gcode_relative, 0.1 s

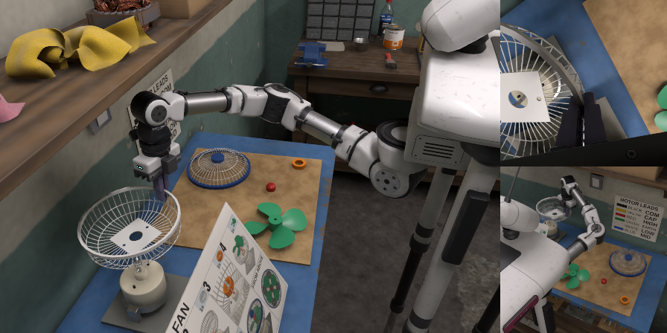R 762 219 245, 0 9 -100, -15 -99 -9, 4. Base. Camera 284 803 850, 31 -74 -59, -93 -36 -3

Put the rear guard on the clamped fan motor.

G91 G1 X5.6 Y8.3 Z1.3 A-0.2 B-0.1 C4.0 S0.4
